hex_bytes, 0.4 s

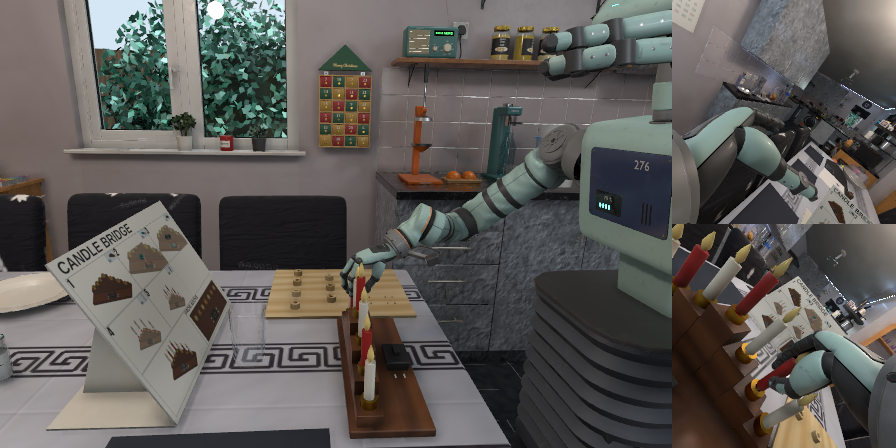R 46 349 774, -35 93 -9, -89 -36 -28, 10, tips 13 28 104, 21 49 105, 5 51 105. L 165 -40 324, -87 15 47, 48 4 88, 81, tips 13 10 103, 18 -89 104, 3 -89 105. Base. Camera 464, 0 26 97, 100 -2 0

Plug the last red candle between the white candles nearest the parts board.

8017F7819800800800FFF8007EE807800800800800800800800800800800800800000800800800800800800800800800800800800
